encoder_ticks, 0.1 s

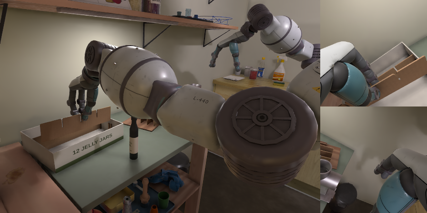R joints 82 35 -56 118 36 -98 62, 698 -59 273, 0 0 -100, 100 0 0, 119, tips 21 -14 152, 30 130 154, 6 130 155. L joints 54 49 -15 79 37 -61 16, 825 607 124, 8 8 -99, -97 -22 -9, 0, tips 22 -48 153, 29 -67 154, 6 -67 154. Torso joints 465. Base. Camera 159 853 408, 69 -64 -34, -66 -75 5
2982,2443,1407,3393,2461,930,2752,119,21,-14,152,30,130,154,6,130,155,2662,2610,1875,2950,2473,1359,2224,0,22,-48,153,29,-67,154,6,-67,154,465,0,0,2048

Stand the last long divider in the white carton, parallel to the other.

2982,2443,1407,3393,2461,931,2751,119,21,-14,152,30,130,154,6,130,155,2653,2605,1879,2940,2478,1377,2221,0,23,-57,150,29,-60,152,6,-64,153,465,0,0,2048
